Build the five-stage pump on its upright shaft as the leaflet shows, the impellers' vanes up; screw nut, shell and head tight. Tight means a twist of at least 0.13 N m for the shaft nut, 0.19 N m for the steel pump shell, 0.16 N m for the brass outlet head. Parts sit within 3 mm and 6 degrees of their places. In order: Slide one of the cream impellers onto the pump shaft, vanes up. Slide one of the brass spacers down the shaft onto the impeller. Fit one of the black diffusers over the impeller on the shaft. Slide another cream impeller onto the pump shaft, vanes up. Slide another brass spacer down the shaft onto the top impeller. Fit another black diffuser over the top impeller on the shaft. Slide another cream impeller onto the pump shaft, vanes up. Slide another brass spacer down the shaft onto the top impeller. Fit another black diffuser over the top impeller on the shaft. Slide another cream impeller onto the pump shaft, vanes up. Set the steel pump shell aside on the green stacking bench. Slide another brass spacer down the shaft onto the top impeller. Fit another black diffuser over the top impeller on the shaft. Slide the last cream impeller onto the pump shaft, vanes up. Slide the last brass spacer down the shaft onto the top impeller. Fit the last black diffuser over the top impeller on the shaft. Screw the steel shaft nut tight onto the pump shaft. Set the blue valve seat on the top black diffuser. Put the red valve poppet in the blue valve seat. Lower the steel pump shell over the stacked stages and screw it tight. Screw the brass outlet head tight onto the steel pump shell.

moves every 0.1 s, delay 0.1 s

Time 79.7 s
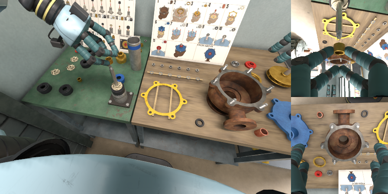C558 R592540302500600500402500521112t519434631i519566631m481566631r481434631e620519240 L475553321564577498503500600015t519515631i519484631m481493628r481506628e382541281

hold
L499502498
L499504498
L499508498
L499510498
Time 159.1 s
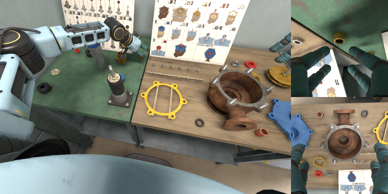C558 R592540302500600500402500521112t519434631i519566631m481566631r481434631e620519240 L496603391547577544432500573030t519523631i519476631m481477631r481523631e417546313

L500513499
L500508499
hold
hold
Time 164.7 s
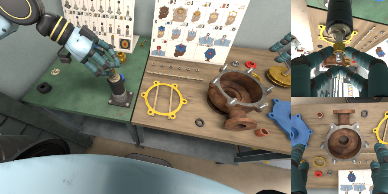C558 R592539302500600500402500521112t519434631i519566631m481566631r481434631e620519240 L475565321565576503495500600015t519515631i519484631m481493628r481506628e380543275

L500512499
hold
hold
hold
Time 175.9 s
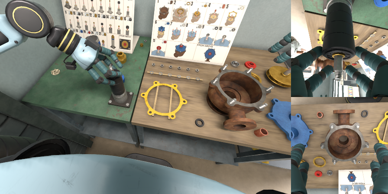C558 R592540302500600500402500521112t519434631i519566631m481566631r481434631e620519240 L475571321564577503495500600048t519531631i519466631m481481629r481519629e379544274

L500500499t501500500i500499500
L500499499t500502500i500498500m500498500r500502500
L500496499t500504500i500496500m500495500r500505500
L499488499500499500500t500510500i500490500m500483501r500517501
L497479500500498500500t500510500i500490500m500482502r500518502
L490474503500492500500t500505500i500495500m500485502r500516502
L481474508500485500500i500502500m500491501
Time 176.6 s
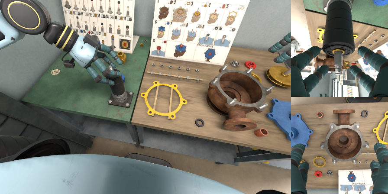C558 R592540302500600500402500521112t519434631i519566631m481566631r481434631e620519240 L474568321564577504494500600066t519540631i519458631m481470630r481530630e380544275

L468480514501476500500t500498500
L457487519501468500500m500497500
L447496523500461499500e489511461
L442503525500456499500r500501500e492514460
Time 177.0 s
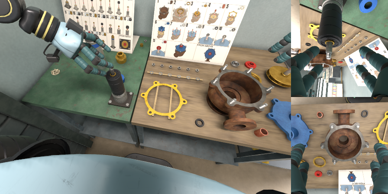C558 R592540302500600500402500521112t519434631i519566631m481566631r481434631e620519240 L465561326561577519471500596065t519540631i519459631m481461631r481539631e377544268

L438509527500453499500e495513461
Re500500501 L437513527501452500500e497511467
L437517527501451501500
L437521527501451501500
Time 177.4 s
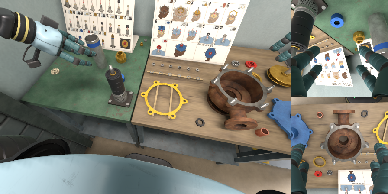C558 R592539302500600500402500521112t519434631i519566631m481566631r481434631e620519241 L448562334548576544432501573064t519540631i519460631m481460631r481540631e375547255

L436524527501451501500
L436525526501451501500
L436527526501451501500
L437528526502452501500
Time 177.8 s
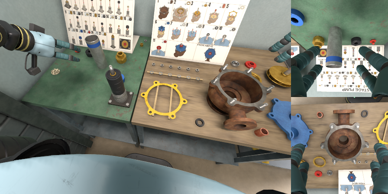C558 R592539303500600500402500521112t519434631i519566631m481566631r481434631e620519241 L423570346513576564402501519064t519540631i519460631m481460631r481540631e375548249

L437531526502452501500
L437533525501451501500
L437536524501451502500
L439537524501453502500
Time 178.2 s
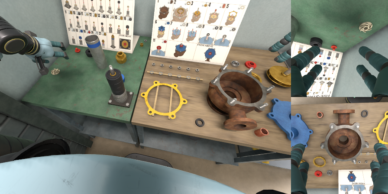C558 R592539303500600500402500521112t519434631i519566631m481566631r481434631e620519241 L401580355478576562406501465064t519540631i519460631m481460631r481540631e375546255

L446538521501458502500
L455536518501464502500
L468532512501474502500
L479525507501483502500
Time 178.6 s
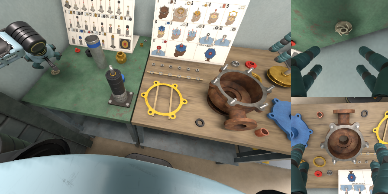C558 R592539302500600500402500521112t519434631i519566631m481566631r481434631e620519240 L382593362450575543435500424064t519540631i519460631m481460631r481540631e378547268

L490516502
L496508500500496501500
hold
hold
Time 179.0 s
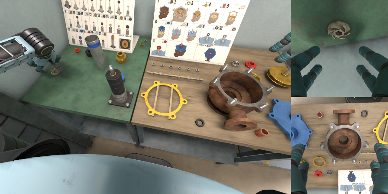C558 R592539302500600500402500521112t519434631i519566631m481566631r481434631e620519240 L376599364443574536446500416064t519540631i519460631m481460631r481540631e379548273

hold
hold
L501504500t500495500i500505500m500505500r500495500
L502509500
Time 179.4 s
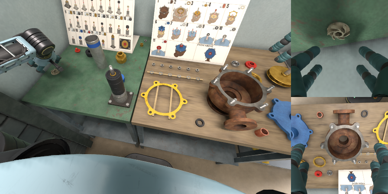C558 R592539302500600500402500521112t519434631i519566631m481566631r481434631e620519240 L376600364443574535447500415064t519540631i519460631m481460631r481540631e379548274

L502516500m500505500
L502519499
L501519499t500495499i500508499m500508499r500492499
L501515499t500498500i500503500m500503500r500497500
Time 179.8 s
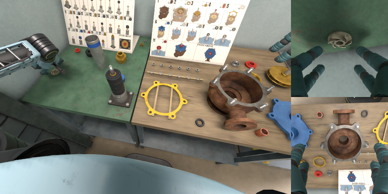C558 R592539302500600500402500521112t519434631i519566631m481566631r481434631e620519240 L377605364443574535447499415054t519535631i519464631m481465631r481535631e380549275

Lt499500500i500501500m500501500r500499500
L501503499500501499500t500502500m500498500r500502500
L500502499r500502500
Lt500501500i500497500
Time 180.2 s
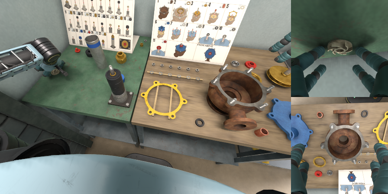C558 R592539302500600500402500521112t519434631i519566631m481566631r481434631e620519240 L377608364443574536447500415049t518534631i519468631m481467631r481533631e380549276

L500502499500500500500
Li500496500
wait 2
Lt500489500i500511500m500512500r500488500
Lt500488500
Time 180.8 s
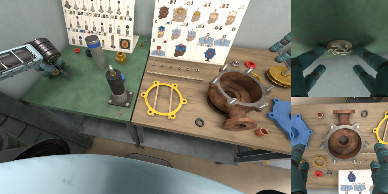C558 R592540302500600500402500521112t519434631i519566631m481566631r481434631e620519241 L377608364443574536447500415050t518534631i519467631m481466631r481533631e380549276

Li500512500m500512500r500488500
Lt501495500i500505500m500505500r500495500
Lt501499500i500502500m500501500r500499500
Lt501495499i500507499m500504499r500495499
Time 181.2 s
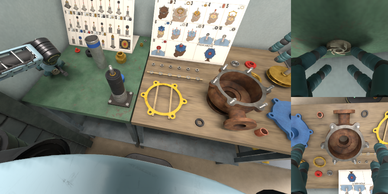C558 R592540302500600500402500521112t519434631i519566631m481566631r481434631e620519241 L377608364443574536447501415038t518526631i519471631m481478631r481522631e380549276

L499502499t500493498i500512497m500508498r500491497
Lr500492497
Lt500492498i500513497m500507498r500493498
hold
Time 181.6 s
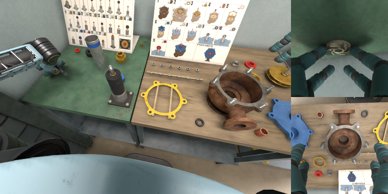C558 R592540302500600500402500521112t519434631i519566631m481566631r481434631e620519241 L377608364443574536447501415037t518525631i519471631m481484629r481515629e380549276

hold
L500493499
L504483499
L514469499500502500500t500494499i500511498m500498501r500502501
L527461497500503500500t500496499i500508498m500495501r500505501
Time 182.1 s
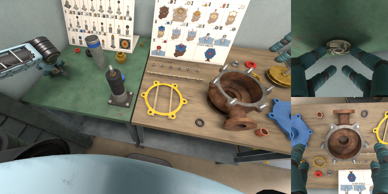C558 R592539302500600500402500521112t519434631i519566631m481566631r481434631e620519240 L377606364444574536447500415037t518524631i519472631m481487628r481512628e380549275

L540456496500505500500i500508499
L549456495500505500500t500495499i500509499m500497501r500503501
L555458494500506500500t500494499i500510498m500500501r500500501
L557460491500506501500t500493499i500511498m500502500r500498500
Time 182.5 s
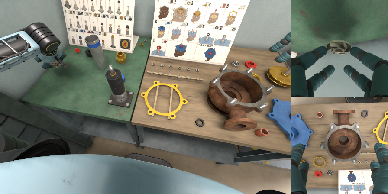C558 R592539302500600500402500521112t519434631i519566631m481566631r481434631e620519240 L386595364445574538443501418037t518525631i519471631m481483629r481516629e380548276

L559462488500506501500i500512497m500503499r500497499
L560463484500506500500t500492498i500513497m500504498r500496498
L560465481499506500500m500503499e515492525
L560467477499506500500r500498499e517488526
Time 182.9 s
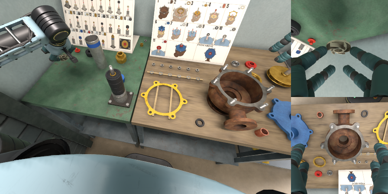C558 R592539302500600500402500521112t519434631i519566631m481566631r481434631e620519240 L405581361447574542438500422037t518525631i519472631m481485629r481514629e383546282

L559469474499506500500e518488527
L559471471500506500500e521482527
L559472468500506500500e523467524
L558473465500506500500e526454520
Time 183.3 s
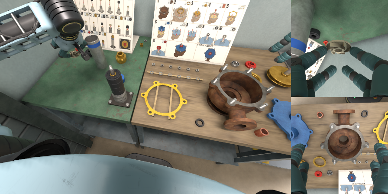C558 R592540302500600500402500521112t519434631i519566631m481566631r481434631e620519240 L428570352451574546432500427036t518524631i519472631m481487628r481512628e389543291

L556474462499505500500e529447516
L554475460499505500500e532447513
L553476459499505500500e537449511
L552478459499505500500e541448507
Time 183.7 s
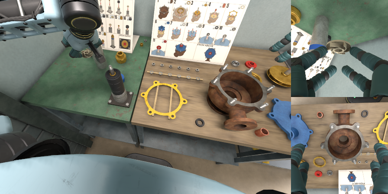C558 R592539302500600500402500521112t519434631i519566631m481566631r481434631e620519240 L445562342454574549427501432036t518524631i519472631m481487628r481512628e398527297

L549481461499505500500e542449501
L544485464499504500500e540452495
L534490471e533461491
L524494478500502500500e526470490
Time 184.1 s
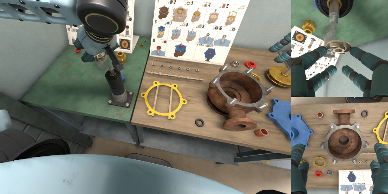C558 R592540302500600500402500521112t519434631i519566631m481566631r481434631e620519240 L464555328457574552423500437036t518524631i519472631m481487628r481512628e411510298

L514497487e515481492
L506499493
L501500497499500499500t500494499i501511498m500498501r500502501
Lt500496499i501508498m500495501r500505501
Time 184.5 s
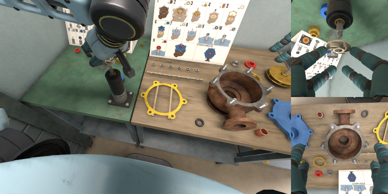C558 R592540302500600500402500521112t519434631i519566631m481566631r481434631e619519240 L470553323458574553422500438036t518524631i519472631m481487628r481512628e418502295

Li501507498
Lm500496501r500504501
hold
hold
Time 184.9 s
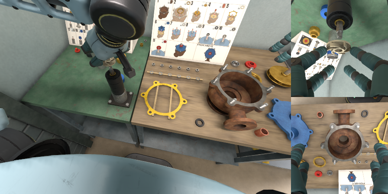C558 R592539302500600500402500521112t519434631i519566631m481566631r481434631e620519240 L470553322458574552422500438037t518525631i519471631m481483630r481517629e418502295

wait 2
L498502498
L498505498500501500500e499497496
L498509498e500495495
L498511498e502494495
L499512498e503495497
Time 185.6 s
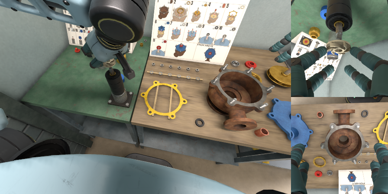C558 R592539302500600500402500521112t519434631i519566631m481566631r481434631e620519240 L470555322459574553421500438037t518525631i519471631m481482630r481517629e417501294

L499513499e504495497
L499515499e505494497
L499516499e505496499
L499518499e505499502
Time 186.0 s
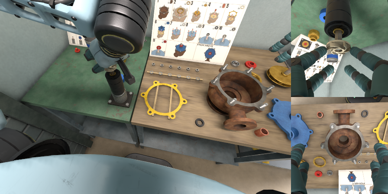C558 R592539302500600500402500521112t519434631i519566631m481566631r481434631e620519240 L470559322459574553421500438037t518525631i519471631m481482630r481517629e419499293

L499518499
L499513499
L499508499
hold
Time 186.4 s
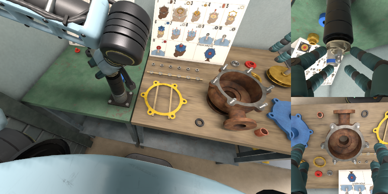C558 R592540302500600500402500521112t519434631i519566631m481566631r481434631e620519240 L470565322459574553421500438037t518525631i519471631m481482630r481517629e420499294

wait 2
Lt500497499i501506499
L499499500t500499500i500502500
Lt500501500i500499500m500499500r500501500
L499497499t500503500i500497500m500496500r500504500
L499490499t500505500i500495500m500494500r500506500
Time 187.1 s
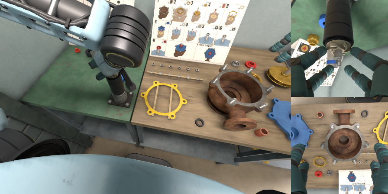C558 R592540302500600500402500521112t519434631i519566631m481566631r481434631e620519240 L470566322459574553421500438039t518526631i519471631m481482630r481517629e420500294

L499483499t500508500i500491500m500487501r500513501
L499475499t500506500i500495500m500488501r500512501
L499470499t500503500i500501500r500510501
L498471499i500503500r500506501
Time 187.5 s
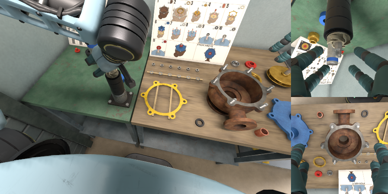C558 R592539302500600500402500521112t519434631i519566631m481566631r481434631e620519240 L470561322459574553421500439052t518533631i519464631m481472631r481527630e419499293

L499476499m500497500
L499485499
hold
hold
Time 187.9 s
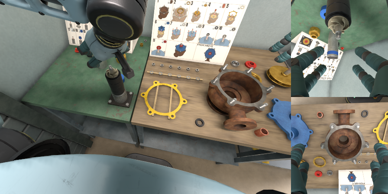C558 R592539302500600500402500521112t519434631i519566631m481566631r481434631e620519240 L470553322459575552421500439050t518533631i519467631m481468631r481532631e417498290

hold
hold
Lt500496501i500501501m500501501r500499501
Lt500482503i500506505m500506504r500496503
Lt500462501i500515508m500514508r500488507
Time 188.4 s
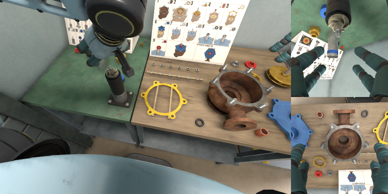C558 R592539302500600500402500521112t519434631i519566631m481566631r481434631e620519240 L470552322459574553421500438048t518531632i519467631m481467631r481532632e417498290

Lt500447493i500520507m500519508r500482508
Lt501446482m500517505r500482506
Lr500486502
Li500509500m500506500r500492500
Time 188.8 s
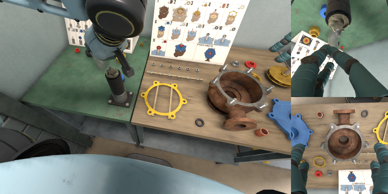C558 R592539302500600500402500521112t519434631i519566631m481566631r481434631e620519240 L470552322459574553421500438000t518487631i519477640m481482640r481519640e418498290

Lt500483487i500512500m500504500r500495499
Lt500485488i500513500m500503500
L501501503499497499500t500486488i500513500
L504503510497491497500t500486488i500511500
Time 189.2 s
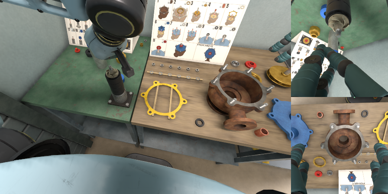C558 R592539302500600500402500521112t519434631i519566631m481566631r481434631e620519240 L470552322459574552421500438000t518480628i519469641m481489640r481510639e418498290

L509507519494483494500t500485486i500509500e517502512
L513511529492475490500t500486487e524506518
L516514539490467486500t500487487i500512500e528511523
L518517546490461483500t500488488i500509500
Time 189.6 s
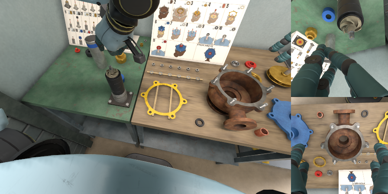C558 R592539302500600500402500521112t519434631i519566631m481566631r481434631e620519240 L473555329455581537436500423000t518480627i519469641m481490640r481510639e422498294

L518519550491458480500i500508500
L517520552494457479500t500488489i500507500
L515521552497456477500
L513521552500456477500t500488490i500506500e515526521
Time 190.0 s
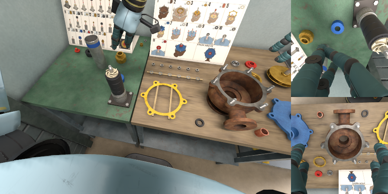C558 R592539302500600500402500521112t519434631i519566631m481566631r481434631e619519240 L480561345463593507479499402000t518481627i519469641m481490640r481510639e432505303

L512522551502456477500t500489490e511524516
L511522550505456477500t500489491
L510523549508456478500i500506499
L509524547511456479500t500490491i500506499
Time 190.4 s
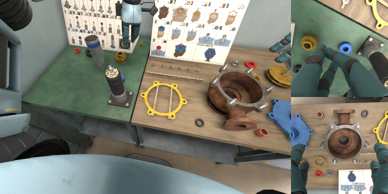C558 R592540302500600500402500521112t519434631i519566631m481566631r481434631e620519240 L485569361488599496530500405000t518481626i519469641m481490640r481510639e437513309

L508525546514455480500t500490492i500505499
L508526544517455481500i500506499e491511504
L508528543519455483500t500492493i500509498
L509530541520456486500
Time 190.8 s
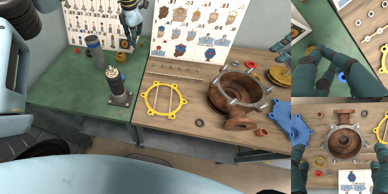C558 R592540302500600500402500521112t519434631i519566631m481566631r481434631e620519240 L488576375507599507569501427000t518479625i519468641m481490640r481510639e436520312

L509531537520458488500t500493494i500511498e503513506
L510532533520462491500t500494495i500509499e507517507
L509531526517469494500i500509499e511518507
L507528518513477496500e512517506
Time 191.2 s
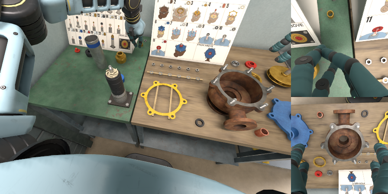C558 R592539302500600500402500521112t519434631i519566631m481566631r481434631e620519240 L491587389510594533595501469000t518478624i519469639m481490640r481510639e436523313

L505521510509486498500i500509500e510514505
L502513504t500495494
L501505501503497499500
Li500509500
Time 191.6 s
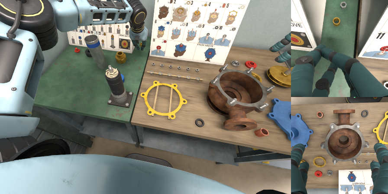C558 R592539302500600500402500521112t519434631i519566631m481566631r481434631e619519240 L493595394505589545599500489000t518479624i519469639m481490640r481510639e439528315

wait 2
L498500499t500493495
L497500499 B500500499
L494499499 B500500497
L491499498500499500500 B500500494
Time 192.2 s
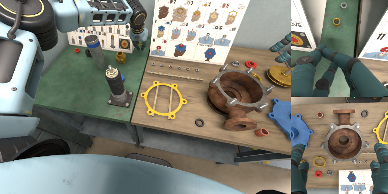C558 R592539302500600500402500521112t519434631i519566631m481566631r481434631e620519240 L493595395505589546600500490000t518479624i519470640m481490640r481510639e439528315

L488499498500498500500i500508499 B500500492
L484500498500497500500 B500500490
L481499498500497500500 B500500488
L478499498500496500500 B500500485
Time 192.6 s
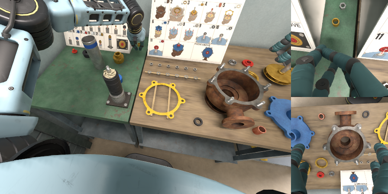C558 R592539302500600500402500521112t519434631i519566631m481566631r481434631e620519240 L490595395504589546600500492000t518479624i519469639m481490640r481510639e436528315

L475499498500496500500 B500500484
L472499497500495500500i500509500 B500500482
L469500496500495500500e482495495 B500500481
L467500495499495500500 B500500480
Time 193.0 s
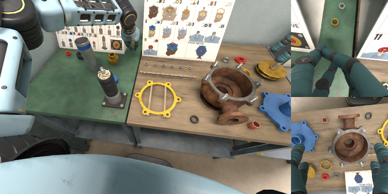C558 R592539302500600500402500521112t519434631i519566631m481566631r481434631e620519240 L482595394502588547600500496000t518479624i519469639m481490640r481510639e431527314

L465500495499494500500i500509500 B500500479
L464499494500494500500 B500500477
L464499493500494501500 B500500476
L464499492500494500500i500509499 B500500476
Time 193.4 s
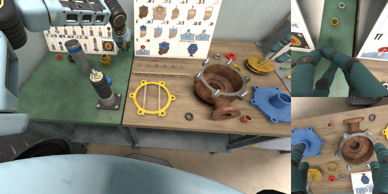C558 R592539302500600500402500521112t519434631i519566631m481566631r481434631e620519240 L471595393499589546600500503000t518479624i519469640m481490640r481510639e423525311

L463500492500494500500e479497490 B500500477
L462500491500494500500t500494495 B499500477
L463500491499494500500 B499500476
L464499490499494500500 B500500477
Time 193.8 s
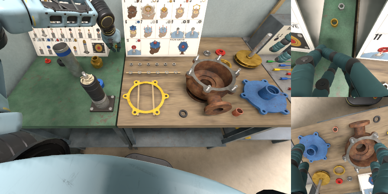C558 R592539302500600500402500521112t519434631i519566631m481566631r481434631e620519240 L459595390496588546600500510000t518479624i519469639m481490640r481510639e415524307

L465499490499494501500 B500500478
L467500490500494501500 B500500479
L469500489500494500500 B500500480
L471499489500495500500 B500500481
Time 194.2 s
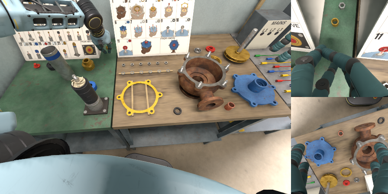C558 R592539302500600500402500521112t519434631i519566631m481566631r481434631e620519240 L447595388492589546599500516000t518479624i519469639m481490640r481510639e407524303

L473500490500495500500t500494494i500508500e486499489 B500500483
L476499491500496500500e488499490 B500500485
L479500492500496500500 B500500487
L482499492500497500500t500494495 B500500488
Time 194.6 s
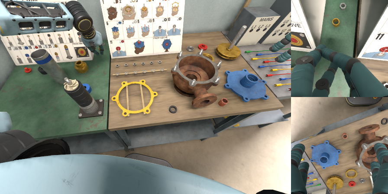C558 R592539302500600500402500521112t519434631i519566631m481566631r481434631e620519240 L438595385490589545598500522000t518479623i519469640m481490640r481510639e401524299

L485500493499497500500 B500500490
L489499494 B500500493
L492499496500498500500 B500500496
hold
